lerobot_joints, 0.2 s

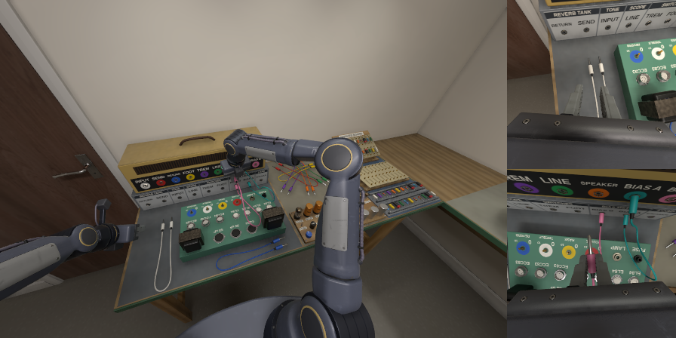R joints 3 43 34 77 -49 66 31, 588 -93 208, 26 5 -96, 18 -98 0, 13. L joints 44 10 30 122 -17 13 -20, 468 288 172, 59 -14 -80, -23 -97 0, 28. Torso joints 523. Base. Head -16 41. Camera 54 -23 725, 72 -21 -66, -28 -96 0
{"right_j1.pos": 2.8, "right_j2.pos": 42.8, "right_j3.pos": 34.3, "right_j4.pos": 77.5, "right_j5.pos": -49.2, "right_j6.pos": 65.6, "right_j7.pos": 31.2, "right_grip.pos": 11, "left_j1.pos": 43.6, "left_j2.pos": 9.6, "left_j3.pos": 30.4, "left_j4.pos": 122.2, "left_j5.pos": -17.2, "left_j6.pos": 12.8, "left_j7.pos": -19.5, "left_grip.pos": 25, "t1.pos": 523.3, "forward.pos": 0.0, "left.pos": 0.0, "turn_left.pos": 0.0, "pan.pos": -16.2, "tilt.pos": 41.0}

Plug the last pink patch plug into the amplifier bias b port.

{"right_j1.pos": 6.9, "right_j2.pos": 41.0, "right_j3.pos": 31.9, "right_j4.pos": 77.2, "right_j5.pos": -48.5, "right_j6.pos": 64.2, "right_j7.pos": 31.4, "right_grip.pos": 0, "left_j1.pos": 43.6, "left_j2.pos": 9.6, "left_j3.pos": 30.4, "left_j4.pos": 122.3, "left_j5.pos": -17.3, "left_j6.pos": 12.8, "left_j7.pos": -19.5, "left_grip.pos": 25, "t1.pos": 523.3, "forward.pos": 0.1, "left.pos": 0.0, "turn_left.pos": 0.0, "pan.pos": -16.0, "tilt.pos": 41.0}
